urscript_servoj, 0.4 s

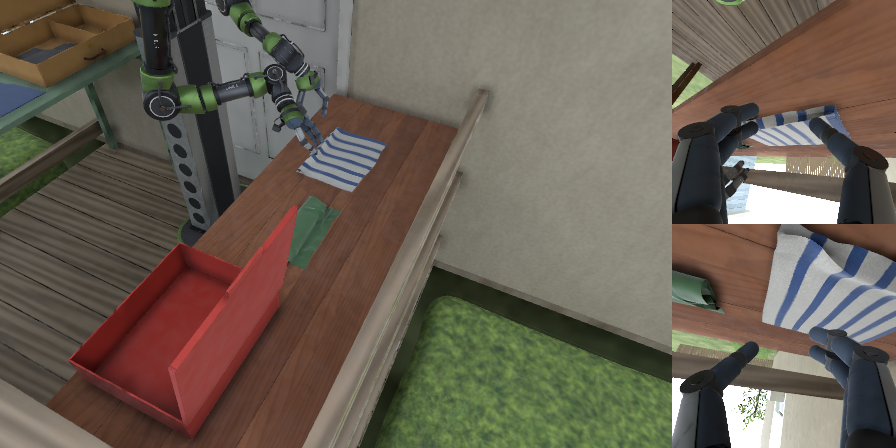R joints -44 -17 114 -62 -87 -54, 438 -87 114, 65 5 -76, -30 94 -19, 55, tips 0 -37 145, 12 36 147, -12 35 147. L joints -26 -41 125 -40 -52 -72, 322 137 64, 41 -39 -82, 62 78 -6, 55, tips 0 37 145, 12 -35 146, -12 -36 147. Torso joints 692. Base. Camera 948 -1111 973, -26 63 -73, 91 42 4
servoj([-0.7747, -0.3040, 1.9981, -1.0834, -1.5270, -0.9489]) # right
rq_move(143) # right
set_thumb([0.000, -0.037, 0.145]) # right
set_index([0.012, 0.036, 0.147]) # right
set_middle([-0.012, 0.035, 0.147]) # right
servoj([-0.4606, -0.7175, 2.1812, -0.6904, -0.9052, -1.2560]) # left
rq_move(143) # left
set_thumb([0.000, 0.037, 0.145]) # left
set_index([0.012, -0.035, 0.146]) # left
set_middle([-0.012, -0.036, 0.147]) # left
set_torso([0.692])
set_base([0.000, 0.000, 0.0000])

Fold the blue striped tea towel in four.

servoj([-0.6714, -0.1948, 1.9483, -0.8576, -1.7412, -0.5261]) # right
set_thumb([0.000, -0.037, 0.146]) # right
set_middle([-0.012, 0.036, 0.147]) # right
servoj([-0.4770, -0.7098, 2.2096, -0.4121, -1.2040, -0.8358]) # left
rq_move(142) # left
set_middle([-0.012, -0.036, 0.146]) # left
